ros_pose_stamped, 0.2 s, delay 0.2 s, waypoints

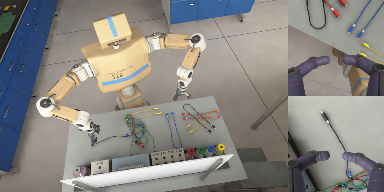R 316 -362 136, -8 1 -100, -81 58 7, 22, tips 0 -19 130, 0 19 130. L 337 293 172, -13 -3 -99, 24 -97 0, 21, tips 0 19 130, 0 -19 131. Base. Camera 929 -175 1312, -53 18 -83, 44 89 -9
right_pose: {position: {x: 0.3158, y: -0.3619, z: 0.1359}, orientation: {x: 0.456, y: -0.889, z: -0.021, w: 0.033}}
right_gripper: {position: 0.0221}
right_thumb: {thumb_x: 0.0000, thumb_y: -0.0194, thumb_z: 0.1301}
right_index: {index_x: 0.0000, index_y: 0.0193, index_z: 0.1305}
left_pose: {position: {x: 0.3369, y: 0.2932, z: 0.1718}, orientation: {x: 0.990, y: 0.120, z: -0.067, w: 0.009}}
left_gripper: {position: 0.0214}
left_thumb: {thumb_x: 0.0000, thumb_y: 0.0194, thumb_z: 0.1302}
left_index: {index_x: 0.0000, index_y: -0.0186, index_z: 0.1306}
base: {forward: 0.0000, left: 0.0000, turn_left: 0.000}

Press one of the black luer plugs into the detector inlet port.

right_pose: {position: {x: 0.3124, y: -0.3695, z: 0.1319}, orientation: {x: 0.307, y: -0.951, z: -0.009, w: 0.034}}
right_gripper: {position: 0.0227}
right_thumb: {thumb_x: 0.0000, thumb_y: -0.0201, thumb_z: 0.1297}
right_index: {index_x: 0.0000, index_y: 0.0192, index_z: 0.1303}
left_pose: {position: {x: 0.3369, y: 0.2936, z: 0.1718}, orientation: {x: 0.990, y: 0.120, z: -0.067, w: 0.009}}
left_gripper: {position: 0.0216}
left_thumb: {thumb_x: 0.0000, thumb_y: 0.0196, thumb_z: 0.1303}
left_index: {index_x: 0.0000, index_y: -0.0189, index_z: 0.1308}
base: {forward: -0.0002, left: -0.0004, turn_left: -0.001}
